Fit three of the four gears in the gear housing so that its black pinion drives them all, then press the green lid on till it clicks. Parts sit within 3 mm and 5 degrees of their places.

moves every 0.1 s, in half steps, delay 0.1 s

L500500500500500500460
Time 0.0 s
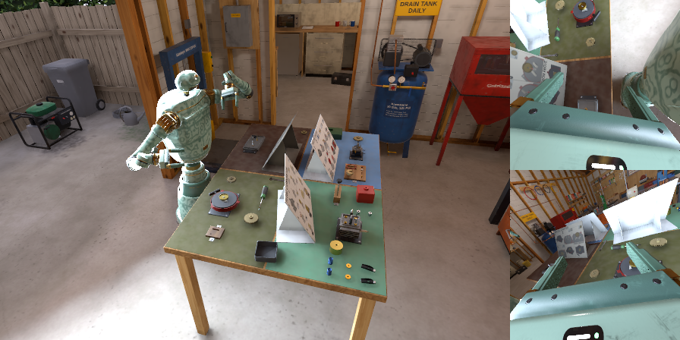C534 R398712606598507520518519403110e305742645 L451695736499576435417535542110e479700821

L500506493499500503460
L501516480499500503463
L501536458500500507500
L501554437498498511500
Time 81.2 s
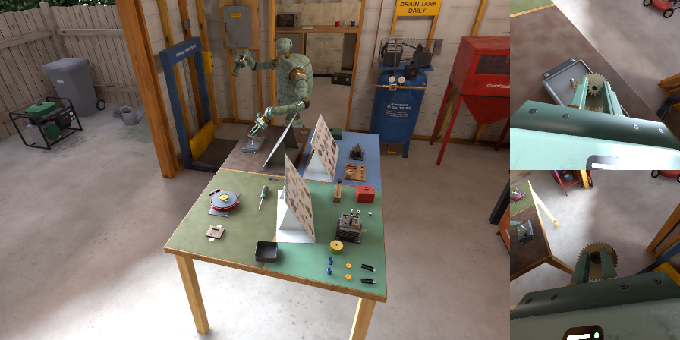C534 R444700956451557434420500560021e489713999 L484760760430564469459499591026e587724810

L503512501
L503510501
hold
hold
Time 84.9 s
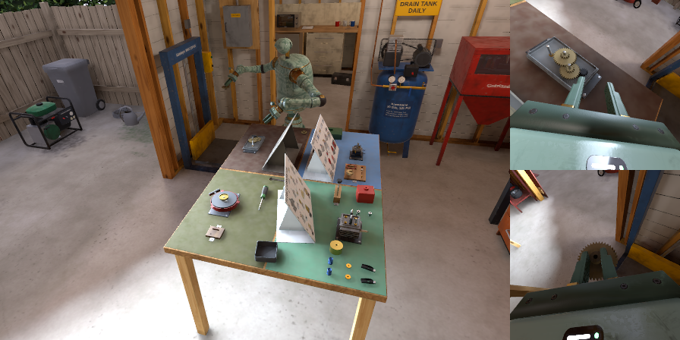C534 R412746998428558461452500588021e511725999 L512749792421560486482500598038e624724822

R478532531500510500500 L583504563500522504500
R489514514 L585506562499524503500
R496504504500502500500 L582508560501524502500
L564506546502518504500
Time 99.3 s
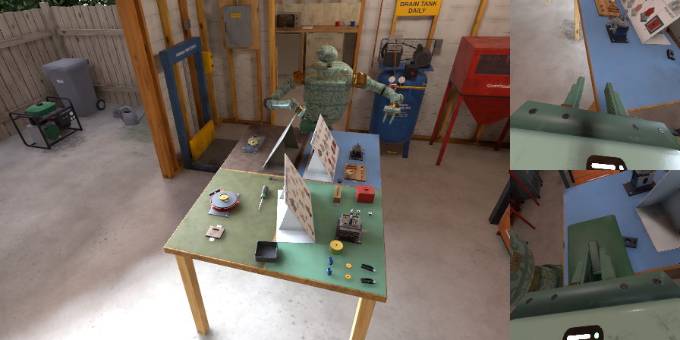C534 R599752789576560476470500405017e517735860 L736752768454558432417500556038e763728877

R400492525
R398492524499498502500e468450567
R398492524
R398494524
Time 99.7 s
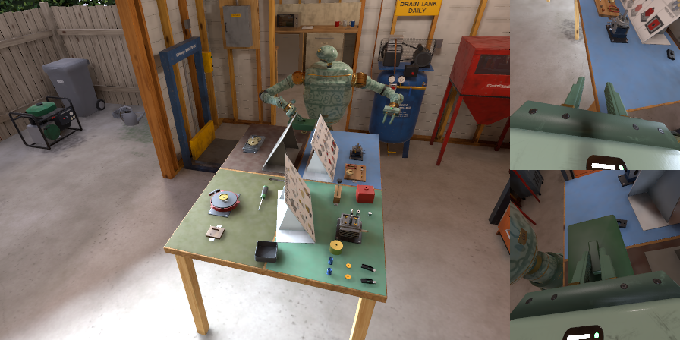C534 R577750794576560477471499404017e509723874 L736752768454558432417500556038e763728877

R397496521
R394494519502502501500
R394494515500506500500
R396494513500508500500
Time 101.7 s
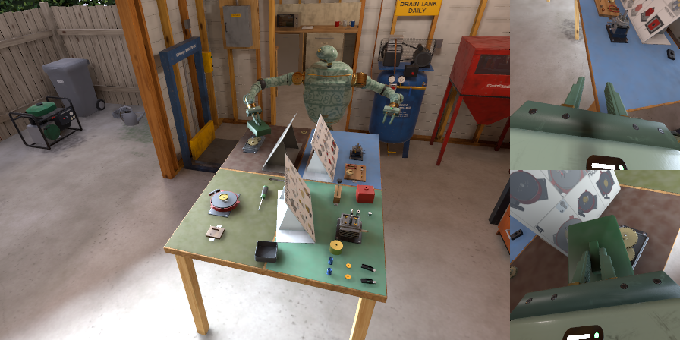C534 R497746775528560425406500465017e505707884 L736752768454558432417500556038e763728877

R482504465500538500500
R483504466498536499500
R485504467498536499500
R487506468500536500500
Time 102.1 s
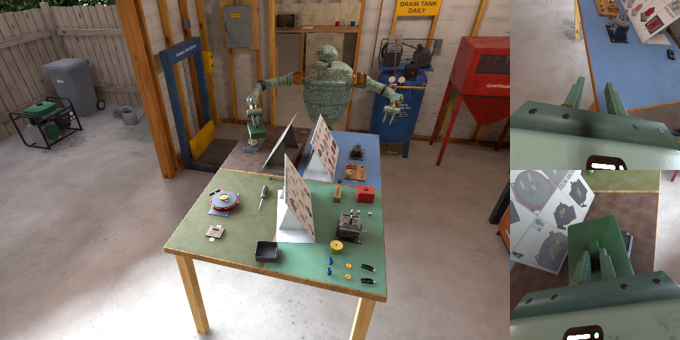C534 R494748767507561421400500492017e505709881 L736752768454558432417500556038e763728877

R488506469500536500500
R487506471498536499500
R490506475497534501500
R492508479499530502500
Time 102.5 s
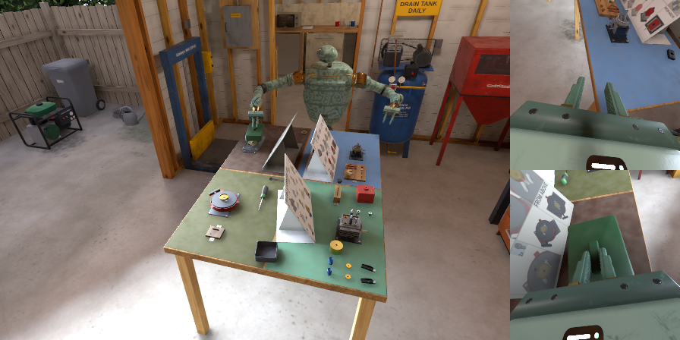C534 R491749761486560422402500518017e506715876 L736752768454558432417500556038e763728877

R495504485500520500500
R498502492500510500500
R499500497
R500498500500502500500
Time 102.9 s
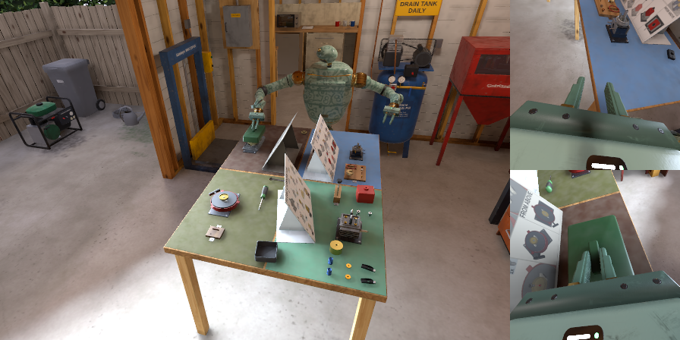C534 R490750759478560423404500528017e507718873 L736752768454558432417500556038e763728877

hold
hold
hold
R498510503
R496524507
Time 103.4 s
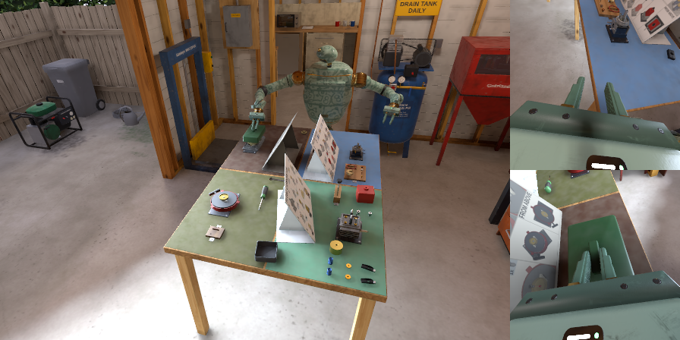C534 R490750759477561424404500528017e507718873 L736752768454558432417500556038e763728877

R496536507
R496542507
R498536503
R502528501
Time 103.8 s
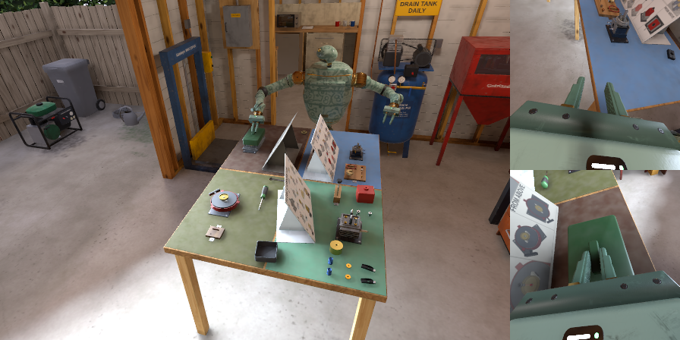C534 R489757760478561424404500528017e508720874 L736752768454558432417500556038e763728877

R500520500
R499514502
R499512502
R502510501
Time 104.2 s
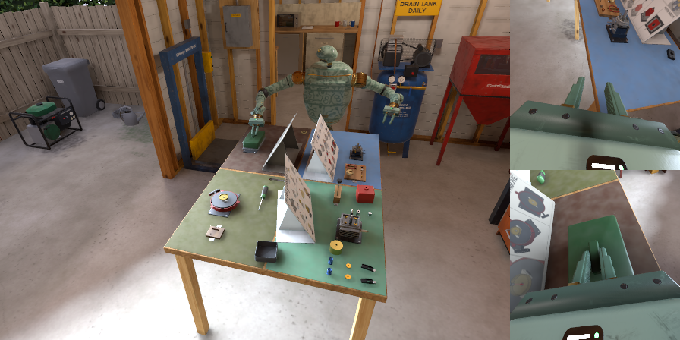C534 R489763760477561424404500528017e509723873 L736752768454558432417500556038e763728877

hold
R502504501
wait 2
R502508501
R502514501
R500518500
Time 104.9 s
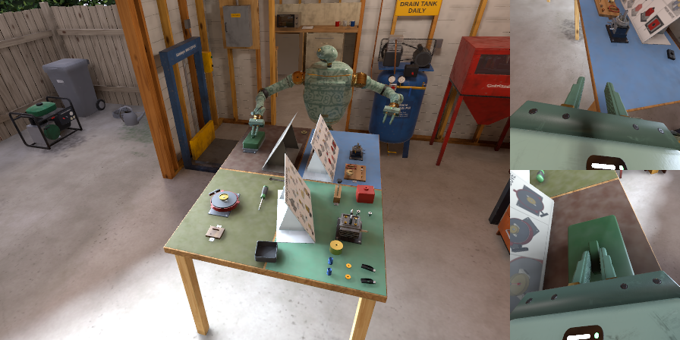C534 R489764760477560423404500528017e509723873 L736752768454558432417500556038e763728877

R500522500
hold
hold
R502514501
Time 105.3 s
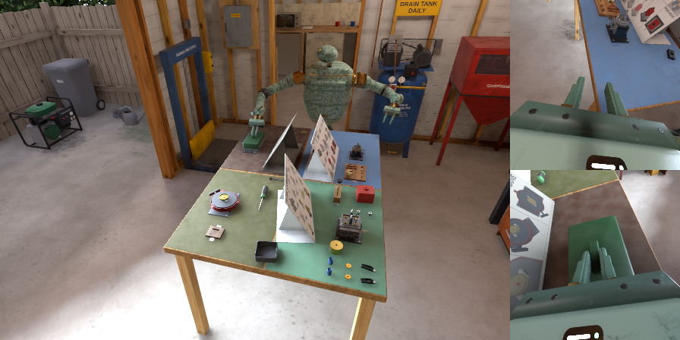C534 R489764760477559423404500528017e509724873 L736752768454558432417500556038e763728877

R502508501
R502502501
R502496501
hold
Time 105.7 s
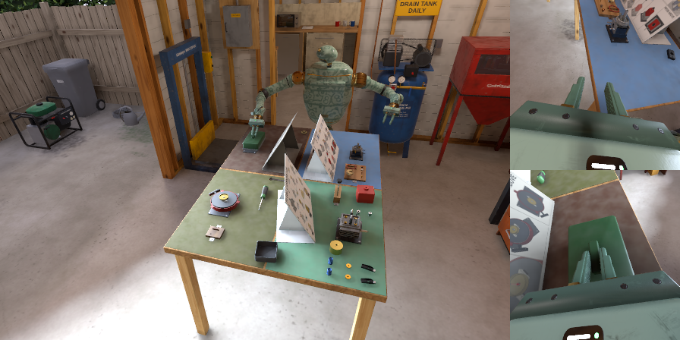C534 R489764760477560423404500528017e509724874 L736752768454558432417500556038e763728877

R502494501
hold
hold
R502496501503500499526
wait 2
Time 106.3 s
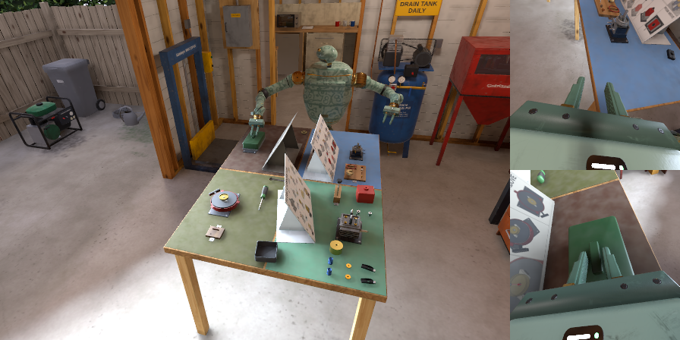C534 R489763759477560423404500528042e509724873 L736751768454558432417500556038e763728877

hold
R499492502500500500500
R501476506
R506456518
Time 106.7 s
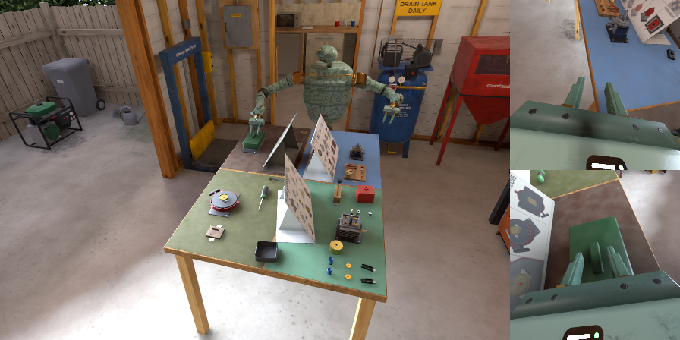C534 R489762760478561424404500528043e509723873 L736752768454558432417500556038e763728877

R509434534
R515426552
R518430565
R520446559
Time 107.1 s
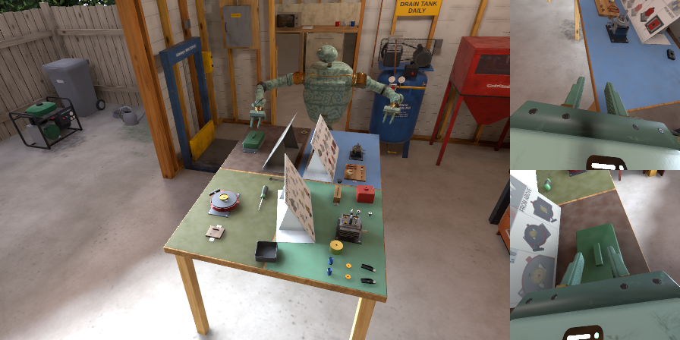C534 R492746771477560424404500529043e505705885 L736752768454558432417500556038e763728877

R517464541
R510480522
R503492511
hold
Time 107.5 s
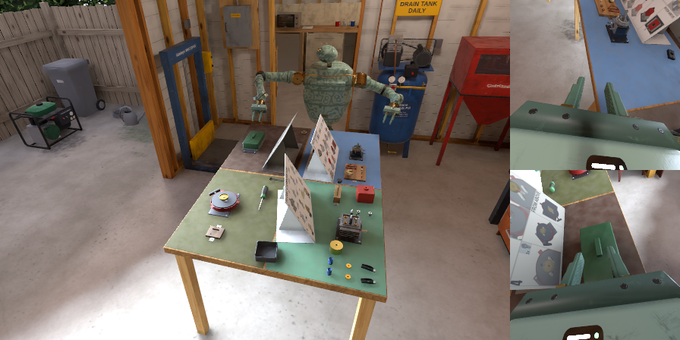C534 R494741776477561424404500528043e505691889 L736752768454558432417500556038e763728877

hold
hold
hold
hold
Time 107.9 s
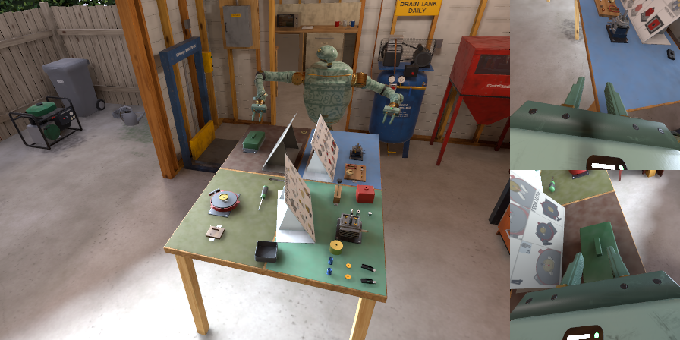C534 R494741777477561424404500528043e505690889 L736752768454558432417500556038e763728877

hold
hold
hold
hold
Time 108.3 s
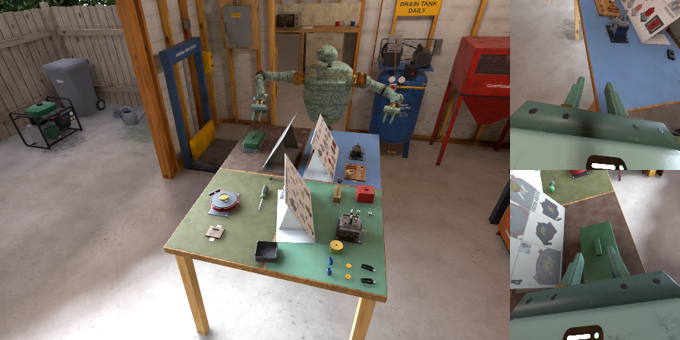C534 R494741777477561424404500528043e505690889 L736752768454558432417500556038e763728877

done
